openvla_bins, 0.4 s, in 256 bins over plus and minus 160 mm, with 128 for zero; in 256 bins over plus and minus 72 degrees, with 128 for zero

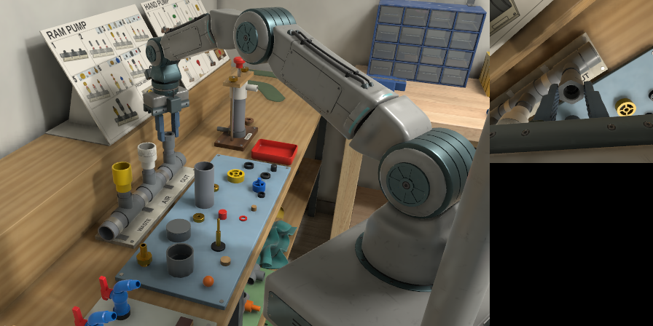R -205 -77 1199, -3 88 48, 74 -30 60, 34. Base. Camera 1433, 4 -88 -48

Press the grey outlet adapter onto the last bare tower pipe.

128 128 129 128 128 128 108 128 128 128
